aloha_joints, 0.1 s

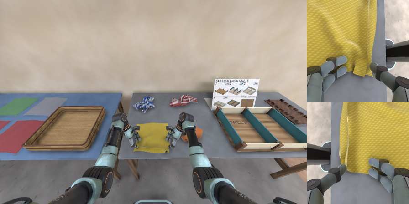R joints 23 -4 72 22 -108 10, 483 -111 29, -25 41 -88, 96 -1 -27, 42, tips 0 -31 145, 12 29 146, -12 29 146. L joints 23 -3 71 22 -108 9, 484 116 29, -25 -41 -88, -96 0 27, 44, tips 0 31 145, 12 -30 146, -12 -29 146. Torso joints 752. Base. Head 0 42. Camera 136 0 741, 74 0 -67, 0 -100 0
[0.407, -0.060, 1.246, 0.392, -1.886, 0.165, 0.35, 0.000, 0.031, 0.145, 0.012, -0.030, 0.146, -0.012, -0.029, 0.146, 0.401, -0.069, 1.254, 0.386, -1.886, 0.178, 0.34, 0.000, -0.031, 0.145, 0.012, 0.029, 0.146, -0.012, 0.029, 0.146, 0.752, 0.000, 0.000, 0.000, -0.001, 0.732]

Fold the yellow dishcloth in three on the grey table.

[0.408, -0.060, 1.244, 0.392, -1.885, 0.164, 0.36, 0.000, 0.032, 0.145, 0.012, -0.031, 0.147, -0.012, -0.031, 0.147, 0.402, -0.070, 1.252, 0.385, -1.885, 0.178, 0.35, 0.000, -0.031, 0.145, 0.012, 0.030, 0.146, -0.012, 0.031, 0.147, 0.752, 0.000, 0.000, 0.000, -0.001, 0.732]
